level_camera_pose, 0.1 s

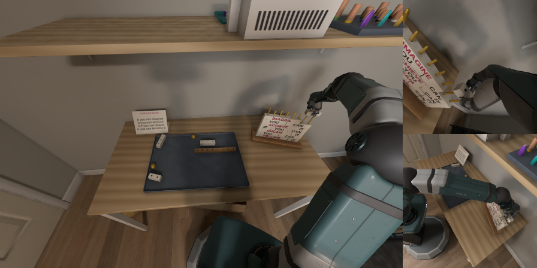R 559 428 529, 32 95 -4, 14 -1 99, 19, tips 15 29 125, 24 64 126, 6 63 125. Base. Head 26 49. Camera 1437, 0 75 66, 100 0 0
R640607382532595496514499599019t500500500i500500500m500500500 B500500500 E500500

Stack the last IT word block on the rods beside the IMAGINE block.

R640609382532595496515500599005t501511497i499494499m500495498
